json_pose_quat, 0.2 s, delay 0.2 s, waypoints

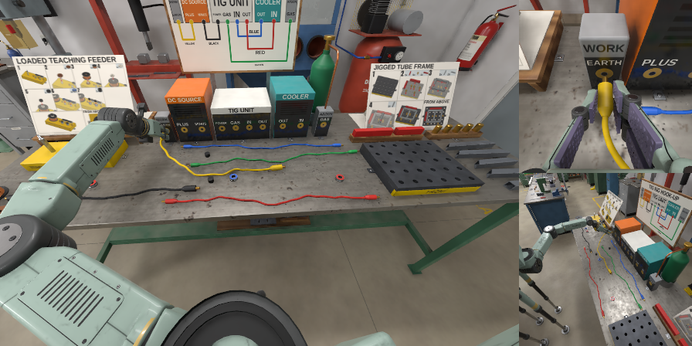R 982 160 79, 73 -19 -66, -25 -97 0, 21. Base. Camera 234 -25 501, 68 -21 -70, -30 -95 0
{"arm": {"position": [0.982, 0.160, 0.079], "rotation": [0.054, 0.905, -0.113, 0.408], "gripper": 0.021}, "base": [0.000, 0.000, 0.000]}

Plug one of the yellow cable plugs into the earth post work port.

{"arm": {"position": [0.992, 0.159, 0.079], "rotation": [0.052, 0.904, -0.114, 0.408], "gripper": 0.000}}
